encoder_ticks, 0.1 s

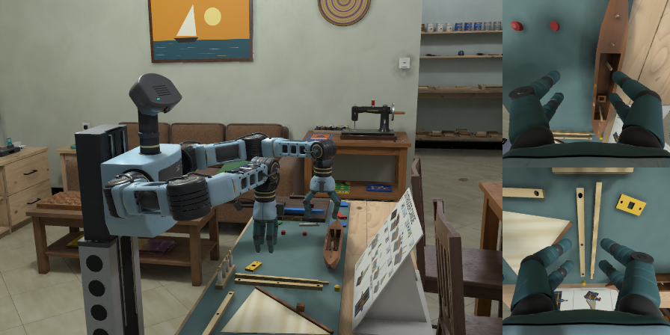R joints 102 37 -94 108 100 -89 -19, 433 -95 133, 1 1 -100, -1 100 1, 39, tips 19 -28 131, 19 27 131, -19 28 131, -19 -27 131. L joints 95 39 -89 74 -87 96 35, 565 237 125, -1 0 -100, 100 1 -1, 71, tips 19 44 131, 19 -44 131, -19 -44 131, -19 44 131. Torso joints 610. Base. Camera 694 -1476 687, -21 95 -23, 98 21 -2
3211,2464,983,3276,3186,1030,1828,39,19,-28,131,19,27,131,-19,28,131,-19,-27,131,3125,2494,1041,2888,1055,3136,2449,71,19,44,131,19,-44,131,-19,-44,131,-19,44,131,610,0,0,2048

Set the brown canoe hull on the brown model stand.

3229,2637,977,3330,3187,998,1707,39,19,-27,131,19,28,131,-19,28,131,-19,-28,131,3115,2349,1034,2726,1041,3115,2430,72,19,44,131,19,-44,131,-19,-44,131,-19,44,131,609,0,0,2048
